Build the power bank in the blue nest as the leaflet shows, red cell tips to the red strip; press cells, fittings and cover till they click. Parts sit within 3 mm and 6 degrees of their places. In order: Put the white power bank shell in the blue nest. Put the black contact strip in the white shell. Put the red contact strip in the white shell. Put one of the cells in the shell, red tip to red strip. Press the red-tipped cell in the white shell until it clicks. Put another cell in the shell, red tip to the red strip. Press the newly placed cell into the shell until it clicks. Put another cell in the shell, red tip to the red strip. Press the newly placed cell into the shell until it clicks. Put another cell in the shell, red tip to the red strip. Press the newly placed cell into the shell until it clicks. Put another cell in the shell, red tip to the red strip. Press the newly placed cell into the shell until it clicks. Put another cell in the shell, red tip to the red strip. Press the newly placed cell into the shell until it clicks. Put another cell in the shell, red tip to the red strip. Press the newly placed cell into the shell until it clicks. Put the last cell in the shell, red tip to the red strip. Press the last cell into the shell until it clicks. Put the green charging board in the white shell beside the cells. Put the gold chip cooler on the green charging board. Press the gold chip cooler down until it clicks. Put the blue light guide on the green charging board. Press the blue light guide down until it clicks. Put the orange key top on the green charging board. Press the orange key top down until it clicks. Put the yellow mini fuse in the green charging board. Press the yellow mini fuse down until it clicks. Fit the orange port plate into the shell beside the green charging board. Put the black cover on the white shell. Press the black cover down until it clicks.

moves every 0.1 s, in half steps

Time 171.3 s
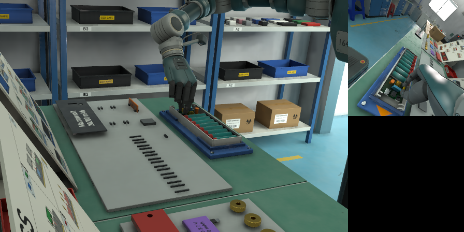C520 R515591519501600499542499409000t515535624i516557625m507545563r490542556l478541551e541524607

R502508498
hold
hold
hold
Rt501506498i501495498
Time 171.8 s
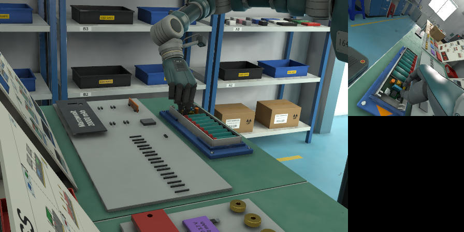C520 R515592518501600499542499409000t515535624i516557625m507545563r490542556l478541551e541525607

R502500500t501500500i500499500
Rt500499500i500501500
Rt500498500i500501500
Rt500498500i500502500
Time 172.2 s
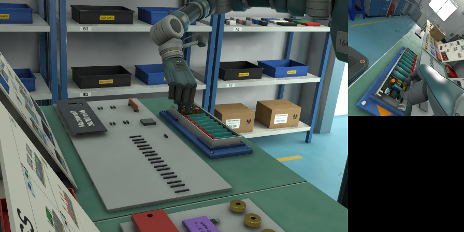C520 R515592518501600499542499409003t515533624i516558626m507545563r490542556l478541551e541525607

Rt500497500i500503500
Rt500497500i499503500
Rt500497500
Rt500497500
Rt500497500i500501500
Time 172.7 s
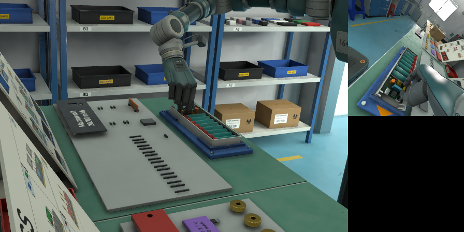C520 R515592518501600499542499409006t515532624i515561626m507545563r490542556l478541551e541525607

R502490500
R504474500t500497501
R504470496t500495501i500505500m500500502r500499504l500499503
R507480490500498500500t500498500m500499507
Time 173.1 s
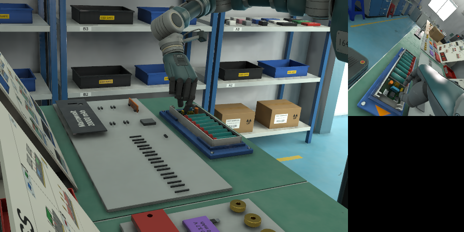C520 R515588518501600499542499409012t515527625i516564626m507545565r490541558l478540553e541524607

R509492481m500500505r500497504l501498504
R512500473t500501500m500500503r500499505l501499505e489494485
R513504475m500500502e489498483
R509504485r500501503
